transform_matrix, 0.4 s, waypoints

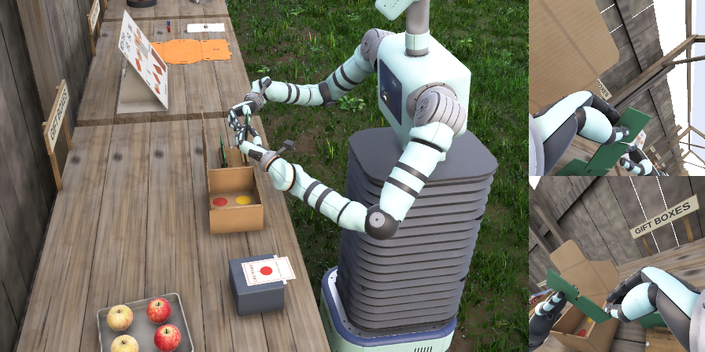R 530 -100 162, 0 96 -27, 100 0 0, 2, tips 13 30 104, 18 44 106, 3 45 105. L 525 -11 204, -1 -96 27, -100 -1 -9, 0, tips 13 -31 104, 18 -43 105, 3 -42 105. Base. Camera 696 1411 1008, -13 -82 -56, -99 15 1
right matrix: 0.002 1.000 -0.002 0.530 0.267 0.002 0.964 -0.100 0.964 -0.002 -0.267 0.162; gripper: 0.002; thumb: 0.013 0.030 0.104; index: 0.018 0.044 0.106; middle: 0.003 0.045 0.105
left matrix: -0.089 -0.996 -0.011 0.525 0.274 -0.014 -0.962 -0.011 0.957 -0.089 0.275 0.204; gripper: 0.000; thumb: 0.013 -0.031 0.104; index: 0.018 -0.043 0.105; middle: 0.003 -0.042 0.105
base: 0.000 0.000 0.000

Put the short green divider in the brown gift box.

right matrix: -0.003 1.000 0.000 0.548 0.594 0.002 0.805 -0.148 0.805 0.002 -0.594 0.143; gripper: 0.027; thumb: 0.012 0.019 0.104; index: 0.018 0.058 0.106; middle: 0.003 0.058 0.105
left matrix: -0.323 -0.922 -0.213 0.529 0.031 0.214 -0.976 0.047 0.946 -0.322 -0.040 0.208; thumb: 0.014 -0.042 0.101; index: 0.017 -0.036 0.103; middle: 0.003 -0.038 0.103
